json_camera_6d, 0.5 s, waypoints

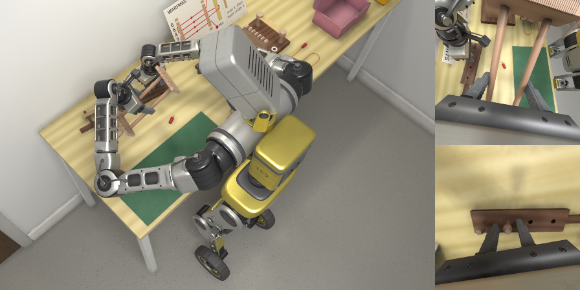R -264 -238 1816, -7 46 89, -67 64 -38, 37. L -253 -148 1556, 43 11 90, 54 76 -35, 72. Base. Camera 1557, 6 -46 -89
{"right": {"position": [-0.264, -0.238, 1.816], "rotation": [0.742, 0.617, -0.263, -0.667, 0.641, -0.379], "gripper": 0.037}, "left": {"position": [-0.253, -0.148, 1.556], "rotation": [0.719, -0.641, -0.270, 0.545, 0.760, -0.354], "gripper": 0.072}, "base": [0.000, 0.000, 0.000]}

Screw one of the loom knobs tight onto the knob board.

{"right": {"position": [-0.264, -0.240, 1.812], "rotation": [0.741, 0.618, -0.262, -0.668, 0.641, -0.379], "gripper": 0.009}, "left": {"position": [-0.253, -0.148, 1.555], "rotation": [0.718, -0.641, -0.271, 0.545, 0.760, -0.354], "gripper": 0.064}, "base": [0.000, 0.000, 0.000]}
